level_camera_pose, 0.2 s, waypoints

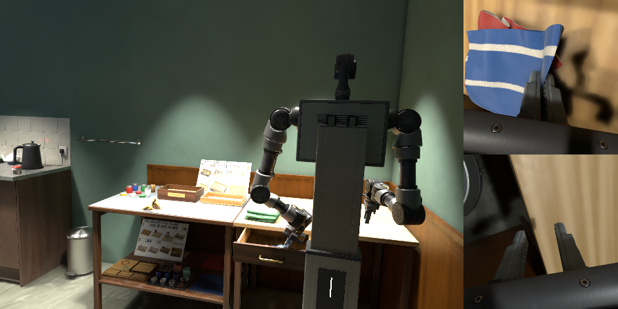R 749 522 1685, 3 95 32, 25 -32 91, 34. L 321 698 1687, -37 90 24, 88 42 -23, 4. Base. Camera 1423, 0 12 99, 100 -3 0
R687631671503595532525468591034 L580674672463590524588542477004 B500500500

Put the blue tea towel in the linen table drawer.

R687630671 L581675672456586526584549478002 B499500500
